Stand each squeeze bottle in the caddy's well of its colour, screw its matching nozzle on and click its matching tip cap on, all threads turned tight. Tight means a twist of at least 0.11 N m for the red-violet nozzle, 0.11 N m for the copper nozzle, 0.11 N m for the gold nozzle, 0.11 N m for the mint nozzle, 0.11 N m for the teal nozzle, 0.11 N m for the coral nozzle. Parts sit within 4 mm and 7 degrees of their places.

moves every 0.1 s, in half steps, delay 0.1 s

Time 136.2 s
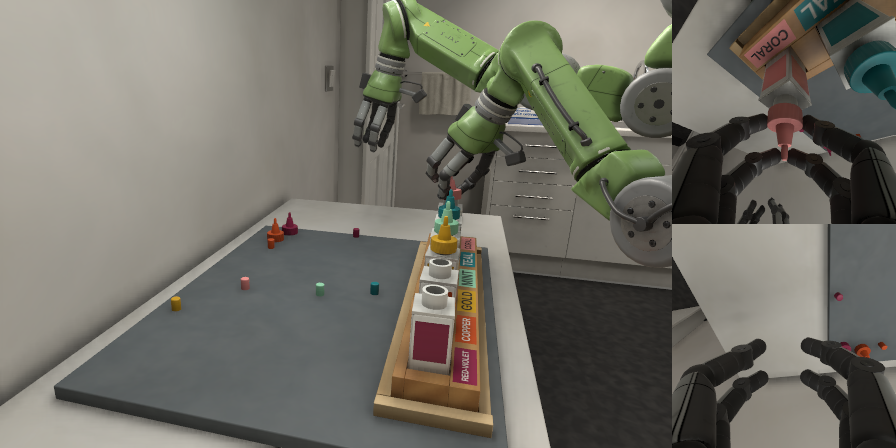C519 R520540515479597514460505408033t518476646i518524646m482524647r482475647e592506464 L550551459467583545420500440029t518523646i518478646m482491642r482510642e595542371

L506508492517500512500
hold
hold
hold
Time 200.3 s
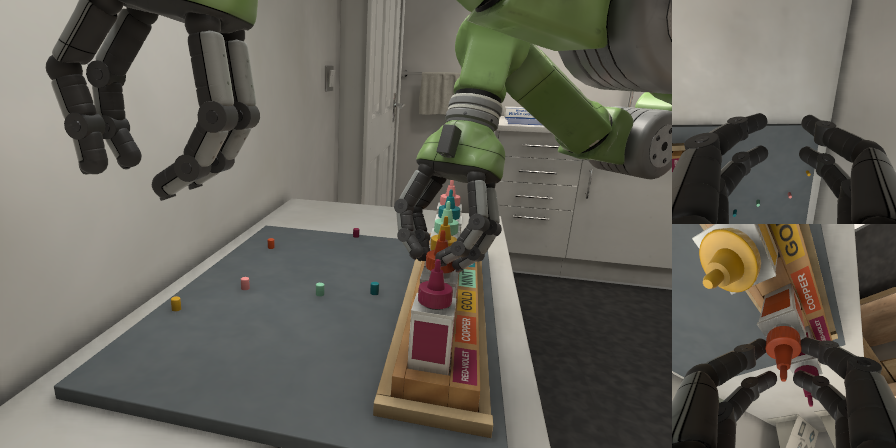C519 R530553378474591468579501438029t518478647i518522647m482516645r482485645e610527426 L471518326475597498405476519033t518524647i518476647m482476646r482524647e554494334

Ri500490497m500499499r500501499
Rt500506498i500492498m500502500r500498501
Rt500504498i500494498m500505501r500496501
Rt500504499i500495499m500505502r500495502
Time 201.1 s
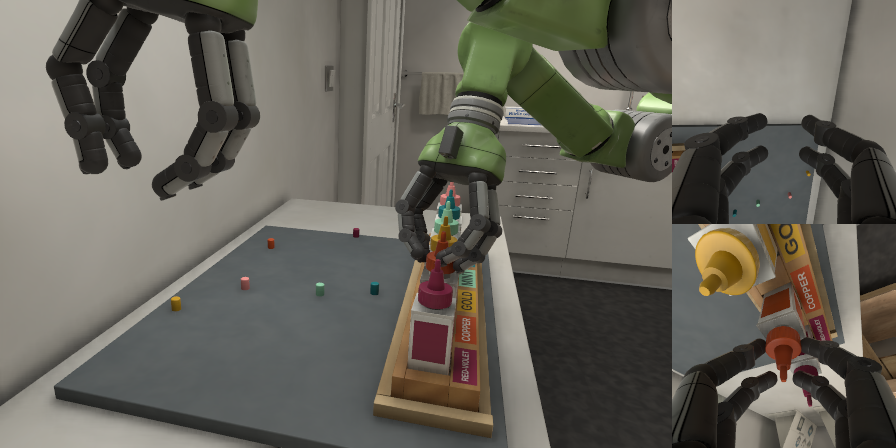C519 R530553378474591467580500439031t518477647i518523647m482515644r482486644e611528427 L471518326475597498405476519033t518524647i518476647m482476646r482524647e554494334

R503500500500496500500t500498500i500502500m500502500r500498500
Rt500497500i500503500m500503500r500497500
R504498502501488501500t500495500i500505500m500509501r500490501
R504498502504472499500t500497500i500503500m500510502r500489502
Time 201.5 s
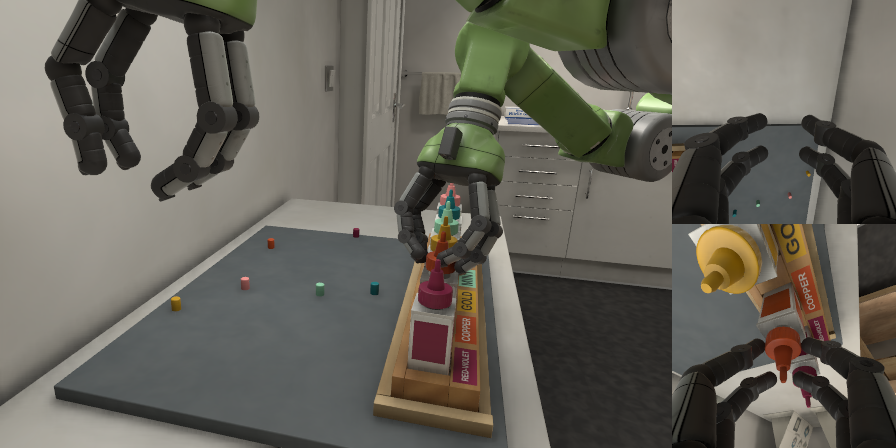C519 R530553377475591466582501443037t518473647i518526647m482518644r482483645e611528427 L471518326475597498405476519033t518524647i518476647m482476646r482524647e554494334

R504500502510448496500m500509502
R507502502516420493500r500494502
R508504503521402497500m500503501r500497501
R508502503524392499500
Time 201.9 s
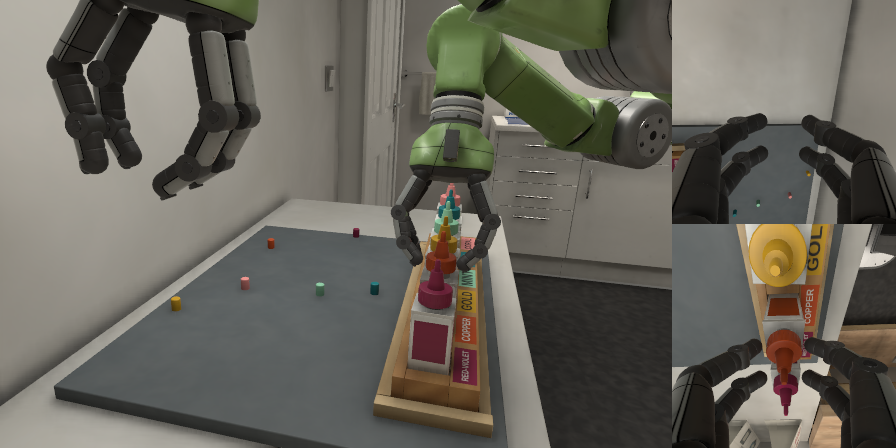C519 R532554378496595469600501492040t518472647i518528647m482527646r482473647e602520424 L471518326475597498405476519033t518524647i518476647m482476646r482524647e554494334

R507502504525390504500
R507500507524390508500
R507502507521390513500
R504502507516390518500
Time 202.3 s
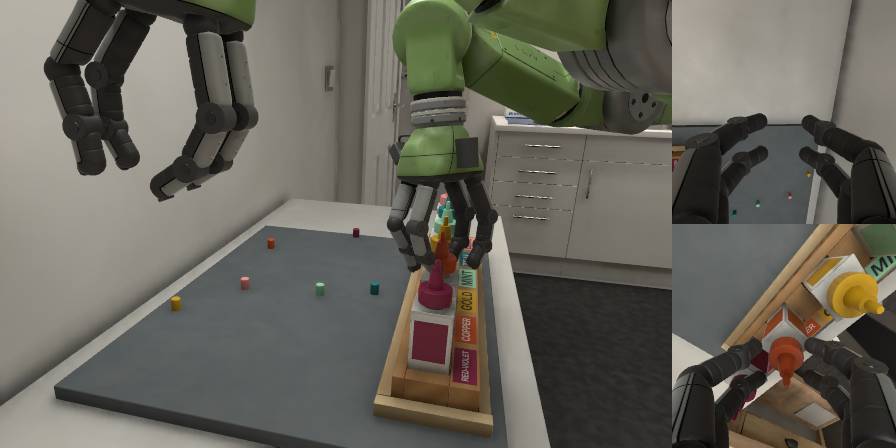C519 R533555379509599489576501565040t518472647i518528647m482527647r482473647e596508419 L471518326475597498405476519033t518524647i518476647m482476646r482524647e554494334

R501500504512390519500e505490487
R500500506508390517500
R500500503505390514500
R500500503501390507500
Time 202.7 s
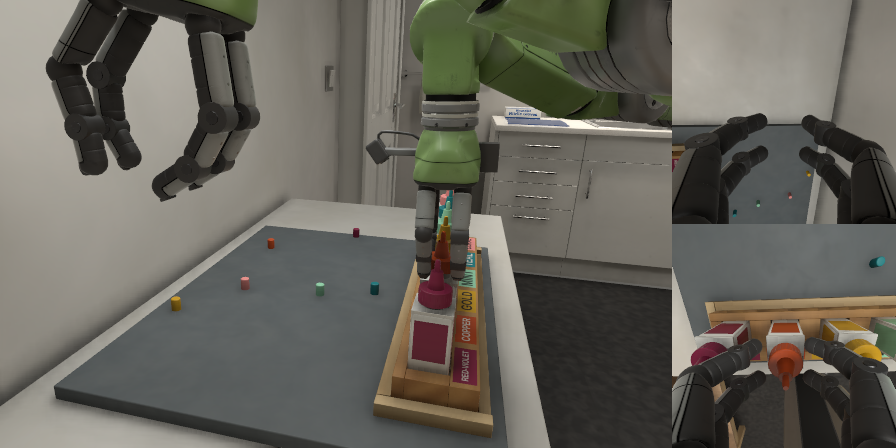C519 R532555380501600500506500600040t518472647i518528647m482527647r482473647e598506417 L471518326475597498405476519033t518524647i518476647m482476646r482524647e554494334

R501500501500402503500
R501498501499428501500
R504498502500456500500
R504498502500480500500
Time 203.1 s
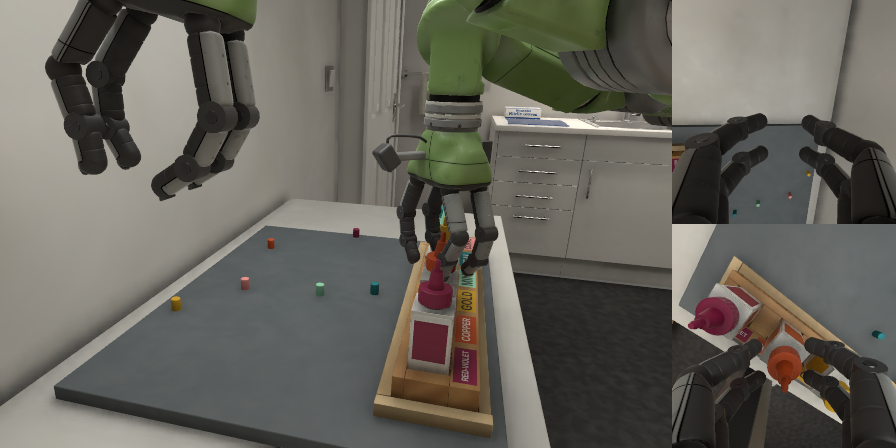C519 R532555380500600500456500590040t518472647i518528647m482527647r482473647e599503418 L471518326475597498405476519033t518524647i518476647m482476646r482524647e554494334

R504500502500494500500
hold
R501498501
hold
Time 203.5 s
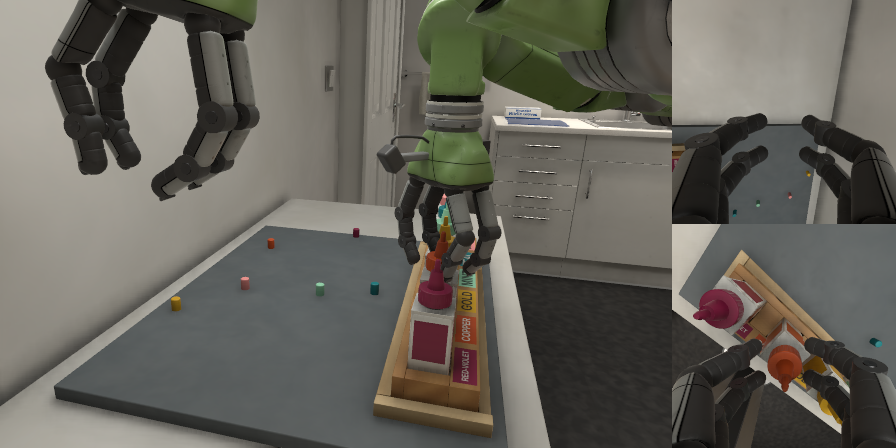C519 R532555380500600500451500587040t518472647i518528647m482527647r482473647e599503418 L471518326475597498405476519033t518524647i518476647m482476646r482524647e554494334

hold
Rt500506500i500494500m500495500r500505500
hold
R504500502t500506500i500494500m500495500r500505500
Rt500506500i500494500m500495500r500506500
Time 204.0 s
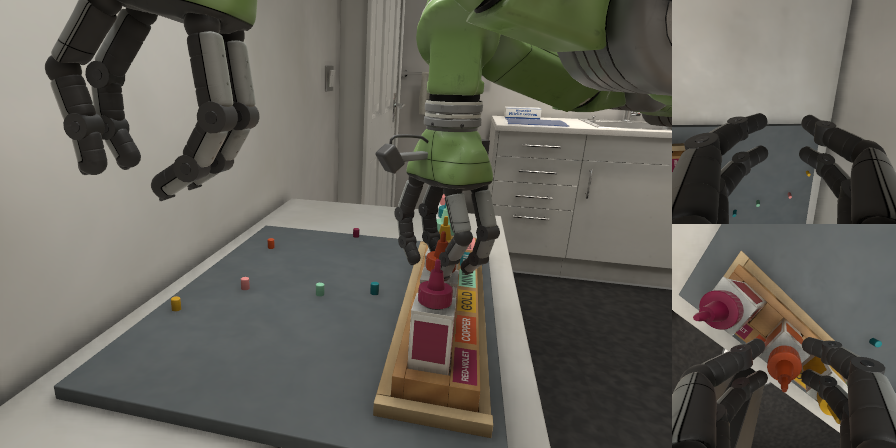C519 R532555380500600500451500587032t518476647i518524647m482525647r482476647e599503418 L471518326475597498405476519033t518524647i518476647m482476646r482524647e554494334

Rt500506500i500494500m500495500r500505500
Rt500506500i500494500m500495500r500506500
Rt500506500i500494500m500495500r500506500
Rt500506500i500494500m500495500r500506500
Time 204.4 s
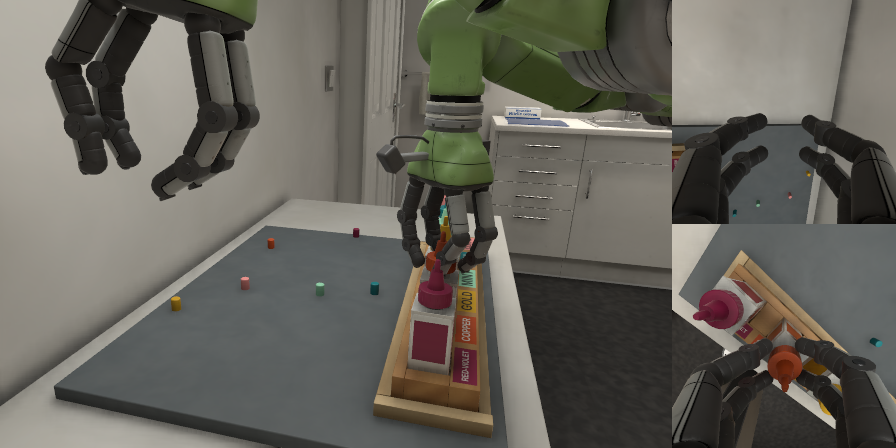C519 R532555380500600500451500587019t518483647i518518647m482519647r482481647e599503418 L471518326475597498405476519033t518524647i518476647m482476646r482524647e554494334

Rt500506500i500494500m500495500r500506500
Rt500501499i500498499m500498499r500502499
Rt500504498i500493497m500493497r500506497
Rt500507496i500488494m500488495r500511495
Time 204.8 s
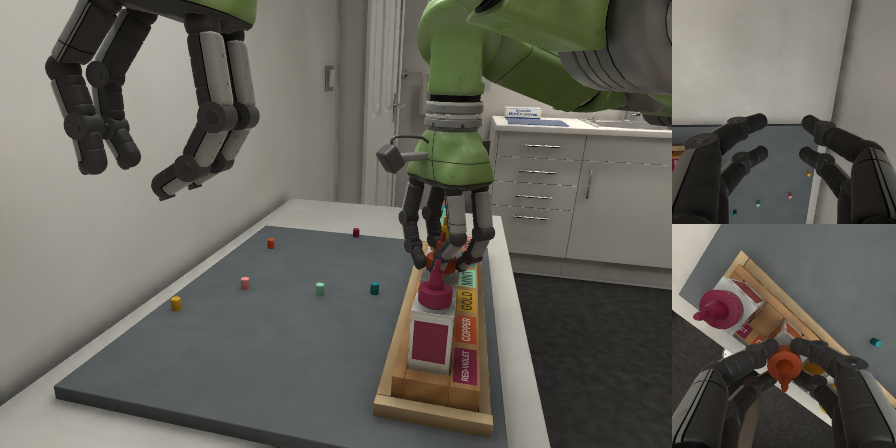C519 R532555380500600500451500587011t518487647i518514647m482516647r482485647e599503418 L471518326475597498405476519033t518524647i518476647m482476646r482524647e554494334

Rt500510496i500486494m500486494r500514494
Rm500488495
Rm500489496e496510498 Le497498500
hold
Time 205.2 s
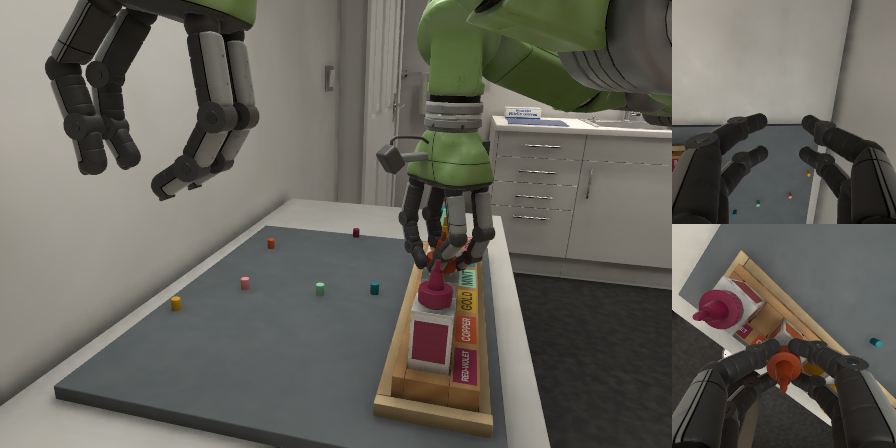C519 R532555380500600500451500587007t519489646i518512646m482514646r482487646e599504418 L471518326475597498405476519033t518524647i518476647m482476646r482524647e554494334

R501500501500522500500
R501498501500568500500
R503500503500604500500
R504500502500618500500
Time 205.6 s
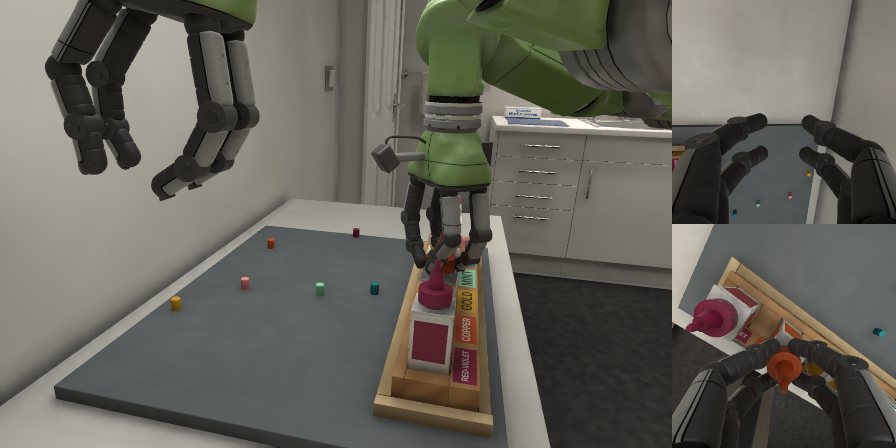C519 R532555380500600500470500595006t519489646i518512646m482514646r482487646e599505417 L471518326475597498405476519033t518524647i518476647m482476646r482524647e554494334

R503500500500620500500
R503498500500620500500
R501498501500620500500
R501498501500620500500
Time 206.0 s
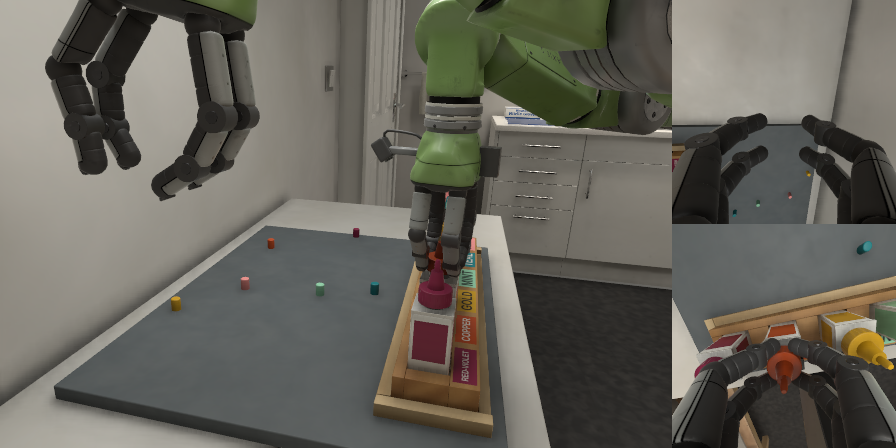C519 R532555380500600500553500585006t519489646i518512646m482514646r482487646e598511417 L471518326475597498405476519033t518524647i518476647m482476646r482524647e554494334

R501500501500620500500
R504500502500620500500e496510498
R504500502500618500500
R503498500500620500500e494502497
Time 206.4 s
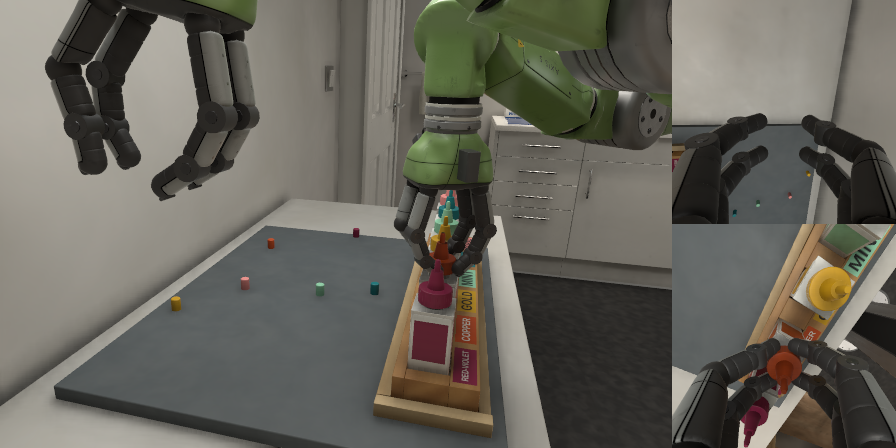C519 R532556380500600500600500504006t519489646i518512646m482514646r482487646e597515417 L471518326475597498405476519033t518524647i518476647m482476646r482524647e554494334

R501500501500620500500e496498498
R503498500500620500500e497498500
R503500503500620500500e497502500
R501500501500620500500e497502500
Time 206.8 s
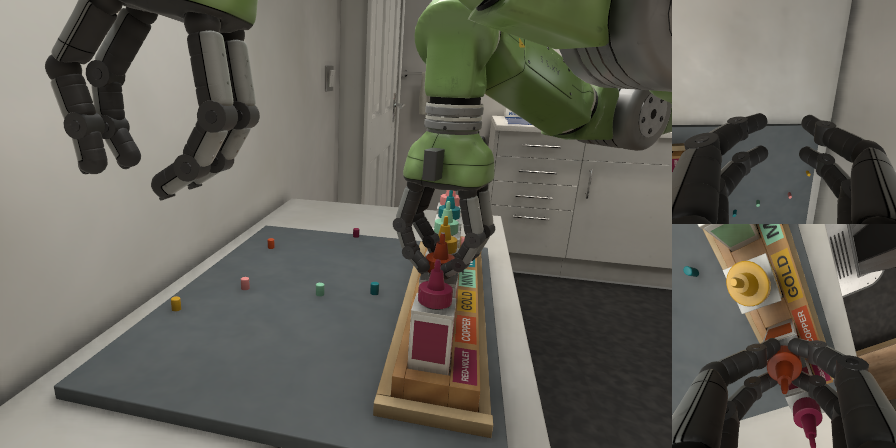C519 R532556380500600500568501427006t519489646i518512646m482514646r482487646e597515416 L471518326475597498405476519033t518524647i518476647m482476646r482524647e554494334

R501498501499620499500e497498500
R504500502499620499500e497500500
R504500502500622500500e499500501
R504500502500620500500e500502500
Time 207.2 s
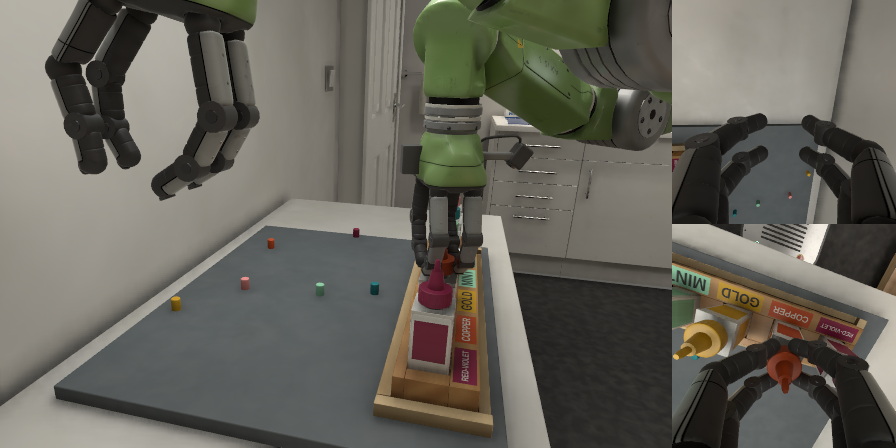C519 R532556380500600500488500401006t519489646i518512646m482514646r482487646e597515416 L471518326475597498405476519033t518524647i518476647m482476646r482524647e554494334

R501500501500620500500e497502500
R501500501500620500500e497502500
R501498501500622500500e497500500
R503500500500620500500
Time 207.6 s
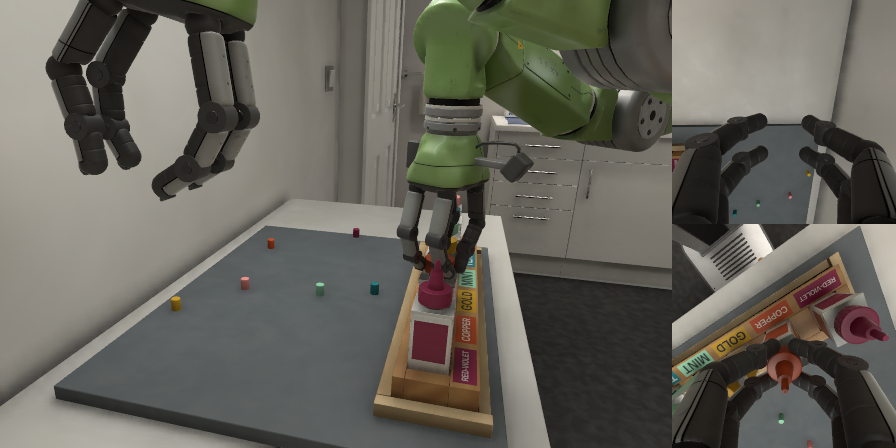C519 R532556380500600500423500436006t519489646i518512646m482514646r482487646e597516416 L471518326475597498405476519033t518524647i518476647m482476646r482524647e554494334

R503500500500620500500e497512500
R503498503499620501500
R503500503499598501500
R501500501500552500500
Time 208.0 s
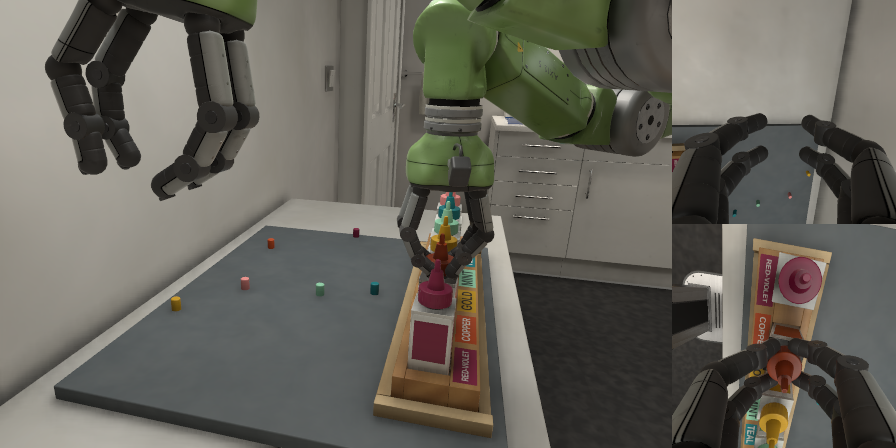C519 R532556380500600500404500527006t519489646i518512646m482514646r482487646e596519416 L471518326475597498405476519033t518524647i518476647m482476646r482524647e554494334

R503498500500516500500
Rt499507497i501488495m501488495r501512495
hold
Rt500504499i500493498m500493498r500507498
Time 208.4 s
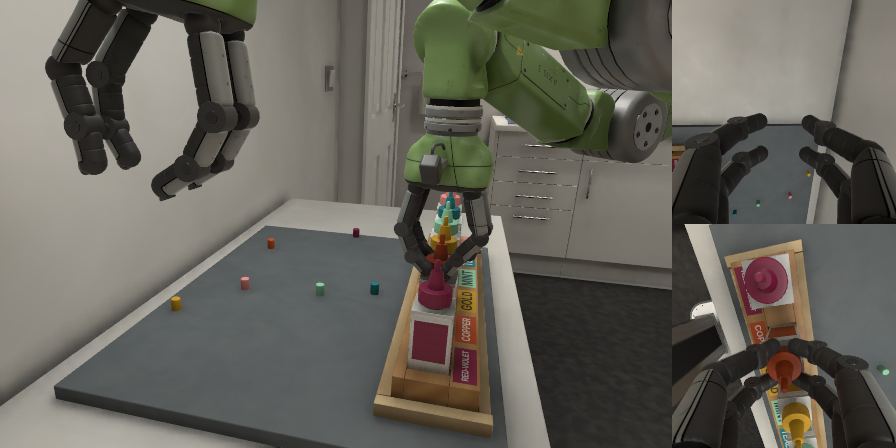C519 R532556380500600500408500540006t519489646i518512646m482514646r482487646e596519416 L471518326475597498405476519033t518524647i518476647m482476646r482524647e554494334

R501498501500498500500t500501500i500499500m500499500r500501500
R501498501500496500500t500499500i500501500m500501500r500499500
Rt500499500i500501500m500502500r500499500
R504500502500496500500t500498499i500502499m500502499r500498499
Rt500498500i500502500m500503500r500498500
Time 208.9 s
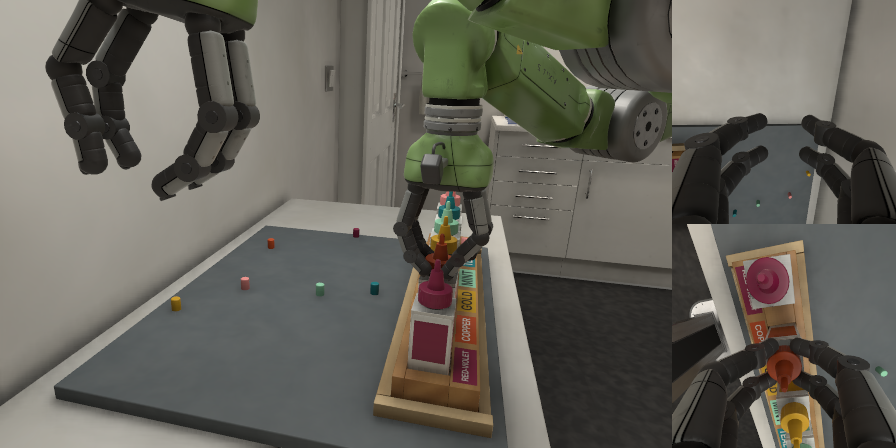C519 R532556380500600500408500538010t519487646i518514647m482516646r482485646e596519416 L471518326475597498405476519033t518524647i518476647m482476646r482524647e554494334

R503498503500476500500t500492500i500507500m500507500r500493500
R501494501499434501500t500491500i500508500m500508500r500492500
R501494501499400501500t500494500i500506500m500505500r500495500
R504496502500384500500i500502500m500500501r500499500
